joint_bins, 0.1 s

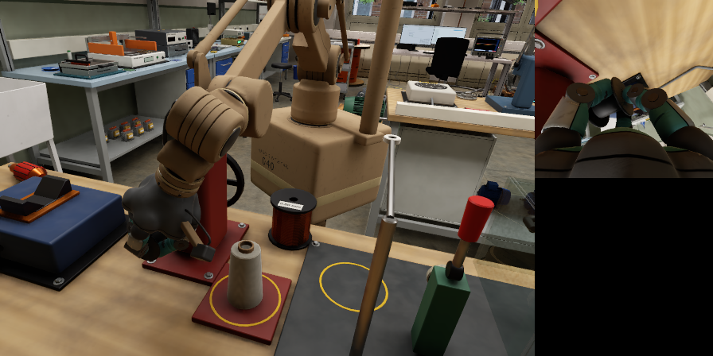R joints -37 65 115 -27 85 59, 694 373 137, 35 -31 -89, 86 -28 43, 19, tips 0 -24 121, 8 5 116, -22 12 123. Torso joints 170. Camera 784 804 459, -52 -73 -45, -82 56 5

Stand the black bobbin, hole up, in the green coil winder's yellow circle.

128 134 121 128 128 128 7 128 128 128 129 128 130 128 128 128 128
